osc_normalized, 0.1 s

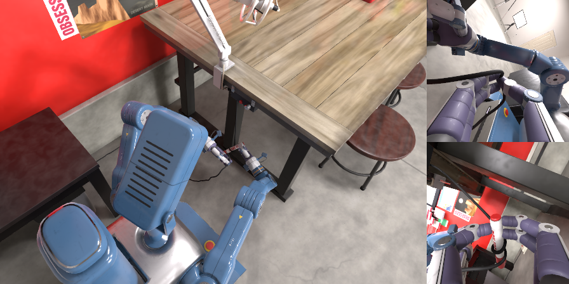R 649 141 368, 18 96 22, 45 12 -89, 11, tips 0 -16 129, 12 12 131, -12 13 131. L 508 93 415, 8 -96 -26, -48 -26 83, 0, tips 0 7 146, 12 -5 147, -12 -2 145. Camera -26 -311 1491, 43 40 -81, 71 -70 3

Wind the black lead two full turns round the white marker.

[-0.018, -0.013, 0.013, -0.042, 0.002, 0.037, 1.00, 0.000, 0.000, 0.000, 0.000, 0.000, 0.000, 0.000, 0.000, 0.000, 0.036, 0.103, 0.078, 0.024, 0.039, -0.063, 1.00, 0.000, 0.000, 0.000, 0.000, 0.000, 0.000, 0.000, 0.000, 0.000]
